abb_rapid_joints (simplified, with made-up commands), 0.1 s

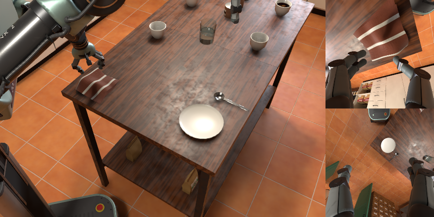R joints 110 -20 6 8 -115 -68, 622 -14 592, 0 0 -100, 0 100 0, 126, tips 0 -75 146, 12 74 147, -12 74 147. L joints -40 50 129 24 -81 42, 256 396 100, 8 20 -98, -98 -17 -11, 61, tips 0 40 145, 12 -38 146, -12 -38 147. Torso joints 941. Camera 357 -608 951, 13 64 -76, 98 -21 -1
T_ROB_R: MoveAbsJ [110.4,-20.4,5.6,7.6,-114.7,-67.6], v10, fine, tool0;
T_ROB_R: g_MoveTo 126.1;
T_ROB_R: Set_thumb [0.0,-74.9,145.6];
T_ROB_R: Set_index [11.5,73.6,146.7];
T_ROB_R: Set_middle [-11.5,73.6,146.7];
T_ROB_L: MoveAbsJ [-40.0,49.7,129.2,24.0,-81.2,42.0], v10, fine, tool0;
T_ROB_L: g_MoveTo 60.9;
T_ROB_L: Set_thumb [0.0,39.6,145.4];
T_ROB_L: Set_index [11.5,-38.3,146.4];
T_ROB_L: Set_middle [-11.5,-38.4,146.9];
Set_torso [940.6];

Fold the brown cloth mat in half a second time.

T_ROB_R: MoveAbsJ [110.3,-20.4,5.7,7.6,-114.7,-67.6], v10, fine, tool0;
T_ROB_L: MoveAbsJ [-40.1,46.2,130.0,20.6,-80.6,48.8], v150, fine, tool0;
T_ROB_L: g_MoveTo 61.2;
T_ROB_L: Set_thumb [0.0,39.5,145.4];
T_ROB_L: Set_index [11.5,-37.7,146.5];
T_ROB_L: Set_middle [-11.5,-38.5,146.8];
